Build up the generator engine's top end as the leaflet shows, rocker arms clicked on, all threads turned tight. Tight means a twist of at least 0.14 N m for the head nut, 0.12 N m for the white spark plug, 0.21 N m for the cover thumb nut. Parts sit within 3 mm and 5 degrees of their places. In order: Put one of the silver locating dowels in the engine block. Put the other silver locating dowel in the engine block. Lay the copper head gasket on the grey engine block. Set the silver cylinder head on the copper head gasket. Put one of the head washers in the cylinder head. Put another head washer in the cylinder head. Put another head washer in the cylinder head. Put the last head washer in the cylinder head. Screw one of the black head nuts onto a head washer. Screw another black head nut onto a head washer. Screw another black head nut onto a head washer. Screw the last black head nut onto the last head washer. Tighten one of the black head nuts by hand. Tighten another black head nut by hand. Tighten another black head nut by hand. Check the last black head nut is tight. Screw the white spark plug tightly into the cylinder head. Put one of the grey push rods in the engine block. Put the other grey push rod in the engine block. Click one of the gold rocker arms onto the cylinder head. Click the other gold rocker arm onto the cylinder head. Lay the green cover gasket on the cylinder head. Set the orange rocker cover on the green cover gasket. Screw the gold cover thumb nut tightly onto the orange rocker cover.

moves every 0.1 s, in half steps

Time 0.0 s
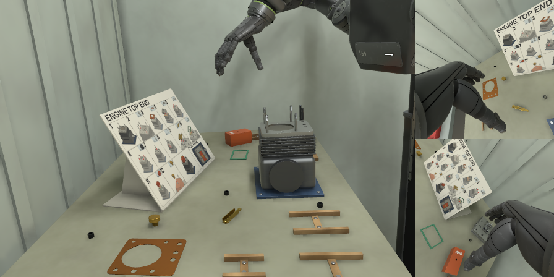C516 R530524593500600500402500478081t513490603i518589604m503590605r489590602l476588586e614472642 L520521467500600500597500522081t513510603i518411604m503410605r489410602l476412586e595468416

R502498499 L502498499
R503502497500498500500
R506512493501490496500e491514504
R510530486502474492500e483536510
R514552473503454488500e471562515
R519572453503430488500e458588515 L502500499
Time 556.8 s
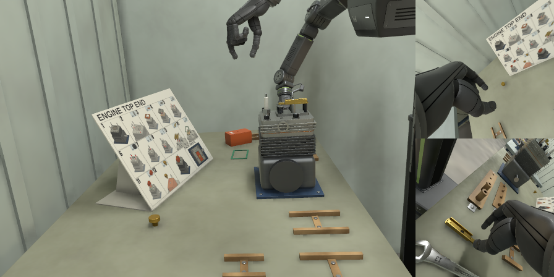C516 R580598631500600500487500401014t512521605i513557605m505537562r491534555l482533550e616491641 L522512457500600500600500492014t512479604i512441606m505463562r492467556l482467550e588472392

hold
hold
hold
R505512497500502500500
R509526496
R512540495500504500500e499536489
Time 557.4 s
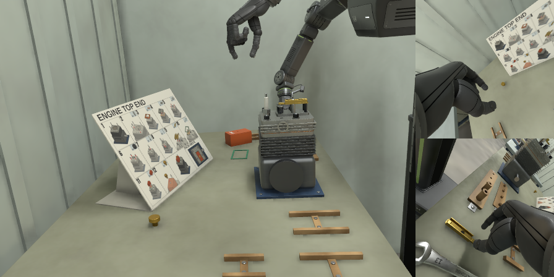C516 R581599630500600500487500401014t512521605i513557605m505537562r491534555l482533550e615492641 L522512457500600500600500492014t512479604i512441606m505463562r492467556l482467550e588472392

R514546496500506500500e504540487
R512544495e502542486
R507536498e499536487
R505524497
hold
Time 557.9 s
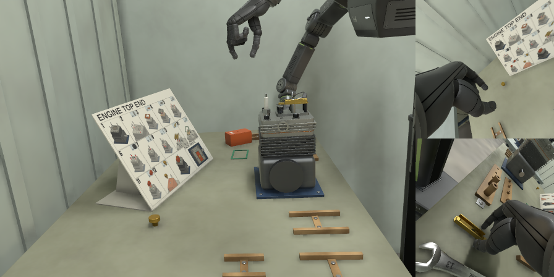C516 R582607630500600500484500401014t512521605i513557605m505537562r491534555l482533550e615499639 L522512457500600500600500492014t512479604i512441606m505463562r492467556l482467550e588472392

hold
hold
hold
Rt501504500i500498500
Rt501506500i500496500
hold
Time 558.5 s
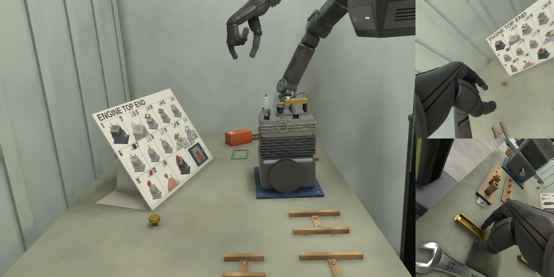C516 R582608630500600500484500401012t512522605i513556605m505537562r491534555l482533550e616500639 L522512457500600500600500492014t512479604i512441606m505463562r492467556l482467550e588472392

Rt500507499i500496500
Rt500507499i500496500
Ri500496500
Rt501505500i501495500
Rt501502499i501497499
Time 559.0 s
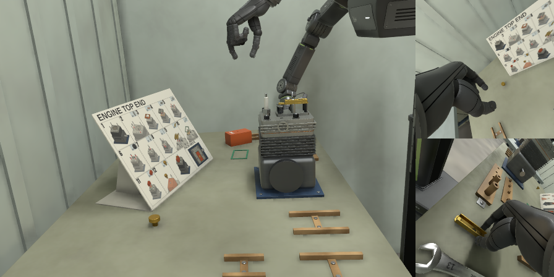C516 R582608630500600500484500401004t512528605i513551606m505537562r491534555l482533550e616500639 L522512456500600500600500492014t512479604i512441606m505463562r492467556l482467550e588472392

Rt501508497i501492497m500500498r500500498l500500498
Rt502514495i502487495m500500497
Ri502486495r500500497l501500498
Rt501514495m500500497l501500498
Rr500500498
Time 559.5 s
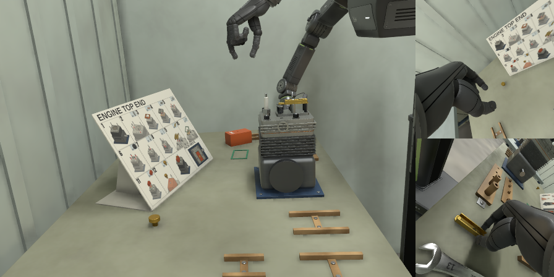C516 R582608630500600500484500401002t513529604i513551605m505537559r491534553l483533548e616500639 L522512456500600500600500492014t512479604i512441606m505463562r492467556l482467550e588472392

Rm500500497r500500498l500500498
Rr500500498l500500498
hold
Rm500500498r500500498l500501498
R502498501
R500484500
R499466496m500500498r500501498l500501499
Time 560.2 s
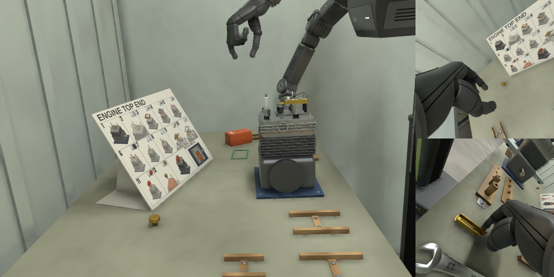C516 R583608630500600500484500401002t512529604i513551605m506537555r492533549l482534544e616499639 L522512457500600500600500492014t512479604i512441606m505463562r492467556l482467550e588472392

R495438480
R492414460
R487388440500498500500
R485370427
R483358419498498499500
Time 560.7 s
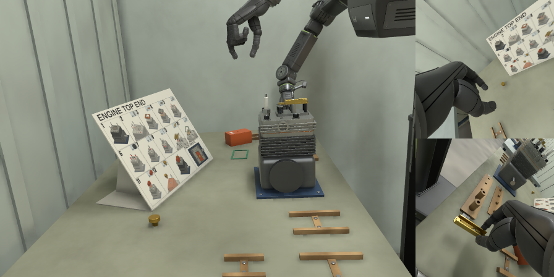C516 R581591622500600501484501401002t512529604i513551605m506537554r492534548l482534544e622486643 L522512457500600500600500492014t512479604i512441606m505463562r492467556l482467550e588472392

R482354416t502513496m500501499r500501499l500501499
R480352414499498498500
R482352414
R482352414499498498500
R483354412497498497500
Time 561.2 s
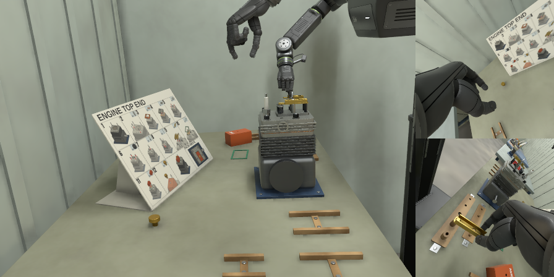C516 R577561605501600501485501401003t512529604i513551605m506538553r492535547l482535543e633472645 L522512457500600500600500492014t512479604i512441606m505463562r492467556l482467550e588472392

R480366401
R476384385497498497500
R471418365499496498500
R467450352499496496500
R463476340
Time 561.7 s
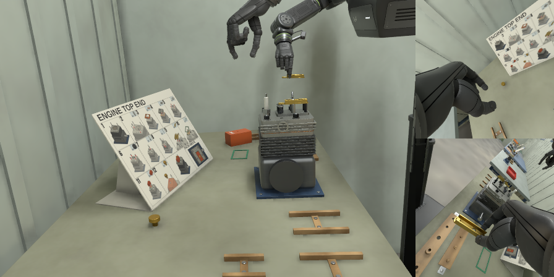C516 R572541582503600501488501401003t512529604i513551605m506538553r492535547l482535543e628474645 L522512457500600500600500492014t512479604i512441606m505463562r492467556l482467550e588472392

R463488336497498497500
R463494334497498497500e349588462
R464496332497496497500e339584443
R462498332
R462500332499496498500
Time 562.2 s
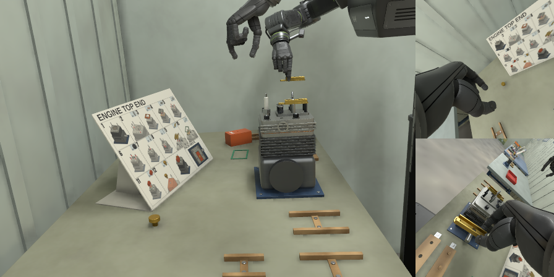C516 R564540550506600500490501401003t512529604i513551605m506538553r492535547l482535543e599491637 L521512457500600500600500492014t512479604i512441606m505463562r492467556l482467550e588472392

R462500332
R463498334499498498500
R465498341499498498500
R470498355
R477500381498498499500e425516396
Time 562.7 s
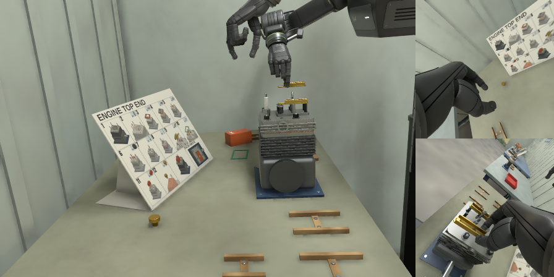C516 R557539517508600500492501400003t512529604i513551605m506538553r492535547l482535543e572502612 L521512456500600500600500492014t512479604i512441606m505463562r492467556l482467550e589472392

R484500415e449508422
R491500452
hold
R502500494500500500500
hold
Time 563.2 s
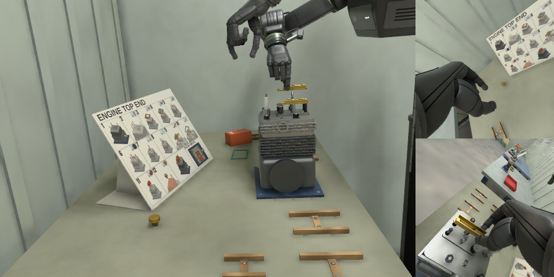C516 R554540506509600500492500400003t512529604i513551605m506538553r492535547l482535543e566503602 L522512456500600500600500492014t512479604i512441606m505463562r492467556l482467550e589472392

R502500501
hold
R502500501498500501500
R503502505495504503500
R504506509490508506500
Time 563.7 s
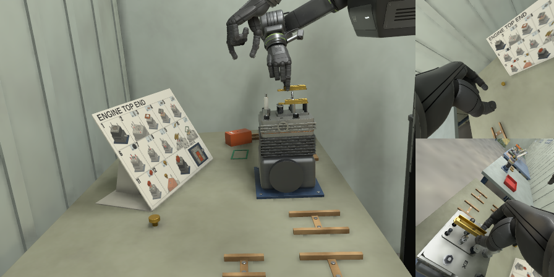C516 R554540506508600499492500400003t512529604i513551605m506538553r492535547l482535543e566503602 L521512456500600500600500492014t512479604i512441606m505463562r492467556l482467550e589472392

R503510511488510507500
R503514511485512508500
R504520509490510507500t501513495i502490496r499501500
R504524507i502490496
R503520503
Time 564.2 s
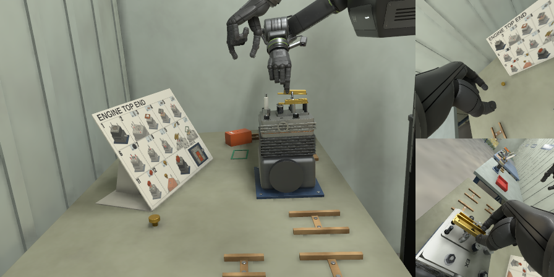C516 R554543507503600491485492401000t513531604i514547604m506538553r491536547l482535543e571507607 L522512456500600500600500492014t512479604i512441606m505463562r492467556l482467550e589472392

R501518502t502512496
R502516501i502488495
R503514503
hold
R501504502
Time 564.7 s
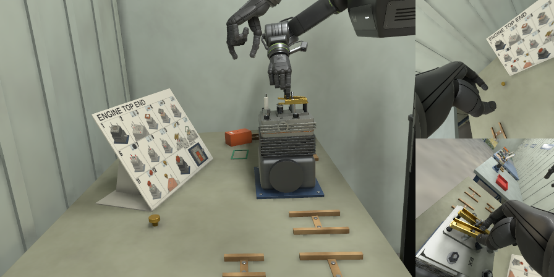C516 R554546508503600491485491402000t512532604i515547604m506538553r491536547l482535543e572508607 L521512456500600500600500492014t512479604i512441606m505463562r492467556l482467550e589472392

hold
hold
hold
hold
hold
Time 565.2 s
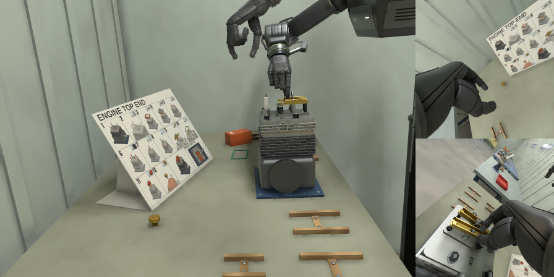C516 R554546508503600491485491402000t512531604i515548604m506538553r491536547l482535543e572508607 L521512456500600500600500492014t512479604i512441606m505463562r492467556l482467550e589472392

hold
R505498504
hold
Rt502514495
hold
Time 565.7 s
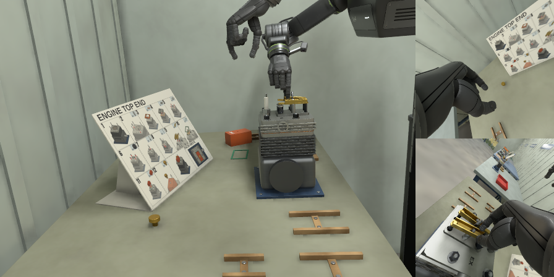C516 R554546508503600491485491402002t511530604i515550605m506538553r491536547l482535543e572508607 L521512456500600500600500492014t512479604i512441606m505463562r492467556l482467550e589472392

R503500503
hold
hold
Rt502507498i500492498
Rt500499500i500499500
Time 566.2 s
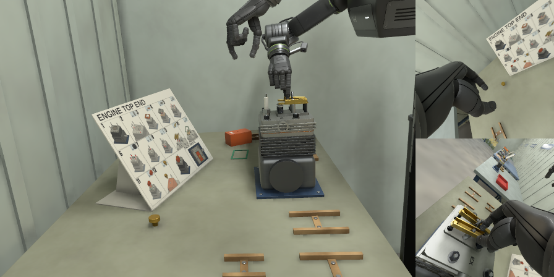C516 R554546508503600491485491402003t511530604i515551606m506538553r491536547l482535543e572508607 L521512456500600500600500492014t512479604i512441606m505463562r492467556l482467550e589472392

Ri500501500
Rt500499500i500501500
Rt500498500i500502500
Rt500497500i500502500
hold
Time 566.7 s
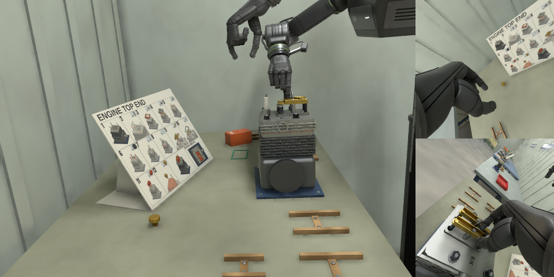C516 R554546508503600491485491402008t511526604i515554606m506538553r491536547l482535543e572508607 L522512456500600500600500492014t512479604i512441606m505463562r492467556l482467550e589472392

Rt501497500m500499503r500499503l500499503
Ri499500500m500500505
Rm500500505l500499502
Rt501499500m500499504r500500502l501498503
Rm500499503
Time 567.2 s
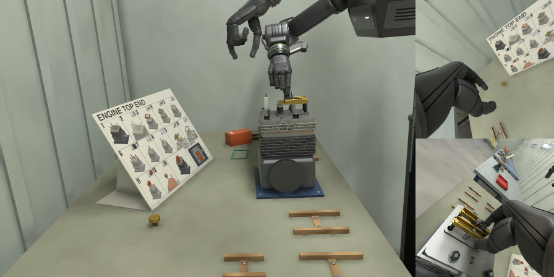C516 R554546508503600491485491402010t512524604i514555606m506537559r491535550l482533546e572508607 L521512456500600500600500492014t512479604i512441606m505463562r492467556l482467550e589472392

Rr500500502
Rl500500501
Rr500500501
Rr500500501
hold
R501490502r500499501 L505498504500504500500i500502500
R501472502 L508498508500512500500t501489498i502513497m500500499r500499499
R502452509500504500500i499500500m500500501l500500501 L514498516500526500500t500499500i500503500m500500501r500499500
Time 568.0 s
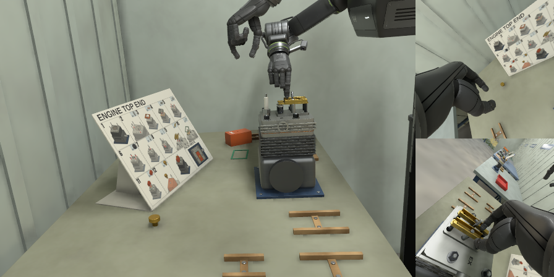C516 R554544508503600491485491402010t512523604i514555606m506537560r491534553l482533548e572508607 L522512457500600500599500488006t513474603i513448605m505463562r492466555l482467550e589472392

R498434522500510500500m500500502r500500501 L520498526500542500500t501492498i501509497m500500499
R494418544500522500500r500500502l501500501 L526498534500558500500t502480493i503519492m500500498r500500498l501500498
R486400571502536501500l501500501 L530498540500568500500t500499500i500501500m500500499r500501500l501500500
R481388592502548501500 L534498543500574500500t499508502i498490503m500500501l500500501
R479380604504554501500l500500501 L535498545502578501500t499510503i498488504
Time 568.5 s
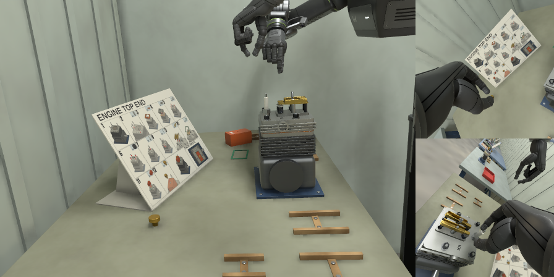C516 R551526519501600491465492407010t512523604i513555606m506537562r491534555l482533550e573500615 L527512464500600499586500449004t513472603i513449605m505463562r492467555l482467550e591472391

R476388616504560499500 L535498545502578501500r500500501
R473408627504566499500 L533498545502580501500
R470434637504572499500 L533498545502580501500i500499500
R468462645505576497500e591450575 L533498545502580501500
R466482651507578498500e594452566 L533498545500578500500
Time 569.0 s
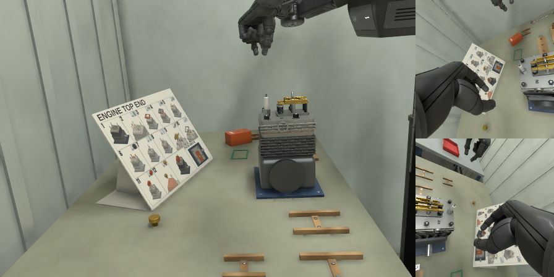C516 R545511545498600494426495432010t512523604i513555606m506537562r491534555l482533550e586487631 L533512472500600500547500412010t512476604i513445606m505463562r492467556l482467550e588473392

R464494652507580498500 L535498545500578500500e455500521
R464498652505580497500 L533498545500580500500
R464500652505580497500 L534498543500580500500
R465500648505578495500 L534498543500580500500
R467500642505574495500 L536500543500580500500
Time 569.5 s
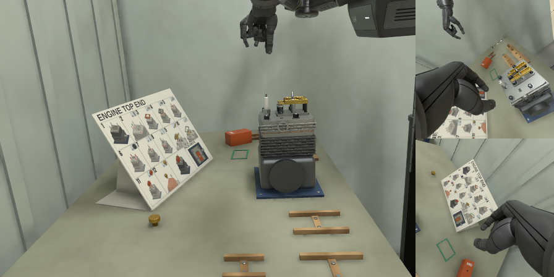C516 R537511574498600498402498480010t512523604i513555606m506537562r491534555l482533550e603480641 L539512481500600500494500400010t512476604i513445606m505463562r492467556l482467550e579474397

R473500621503564497500 L536500543502580501500
R480500594502550499500 L534500543502578501500e436508551
R487500563502534499500 L534506543500578500500e436490553
R495500534 L534514543500578500500e434474558
Re500502500 L534526543500580500500e434466565
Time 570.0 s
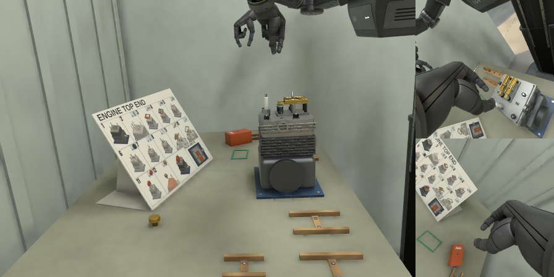C516 R533511590500600500400500507010t512523604i513555606m506537562r491534555l482533550e609478642 L545513489500600500447500415010t512476604i513445606m505463562r492467556l482467550e566474406

Re498504499 L534540543500580500500e435462571
R502498501 L536554543500578500500e436462580
L536566543500578500500e439462587
Re498498499 L534574541500578500500e439464601
L534578541500578500500e442464612
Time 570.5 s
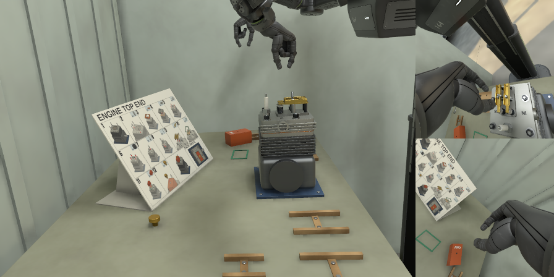C516 R533511590500600500400500508010t512523604i513555606m506537562r491534555l482533550e609478642 L552525499500600500408500460010t512476604i513445606m505463562r492467556l482467550e553466422

L532576540500576500500e446472618
L531572538500572500500e455484616
L529560531500562500500e466494599
L523548523501548502500e477496581
L515530514501532502500e487496554
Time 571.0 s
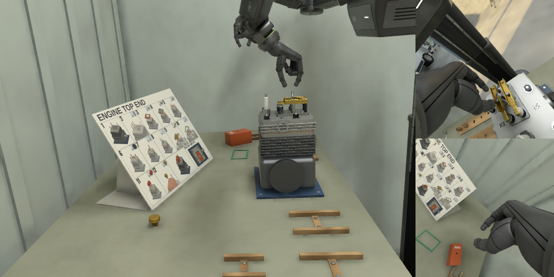C516 R533511591500600500400500508010t512523604i513555606m506537562r491534555l482533550e609478642 L557538506500600500400500503010t512476604i513445606m505463562r492467556l482467550e544463443

L509516507
hold
hold
L503500497500500500500
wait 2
L502498499
hold
R502498494
